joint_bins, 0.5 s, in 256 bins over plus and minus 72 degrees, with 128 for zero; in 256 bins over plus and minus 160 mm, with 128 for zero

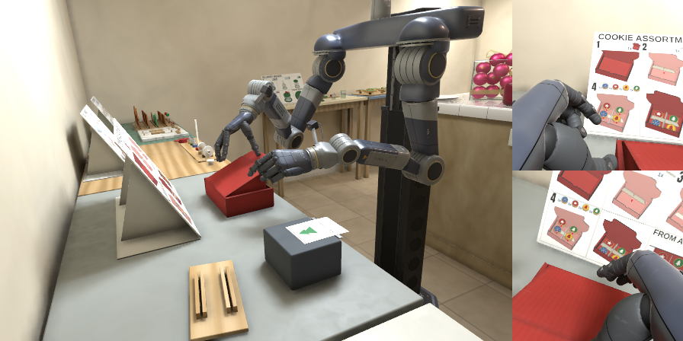R joints 15 35 -38 103 20 -84 42, 532 -29 139, 5 41 -91, 100 -1 5, 96, tips 15 -12 123, 21 102 125, 4 106 126, -12 107 122, -28 104 102. L joints 2 -5 -5 110 19 -26 23, 538 121 116, 63 -53 -57, -78 -39 -49, 25, tips 15 -19 124, 15 -75 125, 6 -43 74, -10 -40 66, -22 -39 59. Torso joints 567. Base. Camera 866 901 397, -36 -88 -30, -91 40 -6

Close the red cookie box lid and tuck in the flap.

130 119 126 130 124 133 126 255 128 128 127 128 128 128 128 128 128 128 128 128 128 128 128 132 147 135 115 170 102 67 66 128 128 128 128 128 128 128 128 128 128 128 128 128 128 128 128 128 128 128
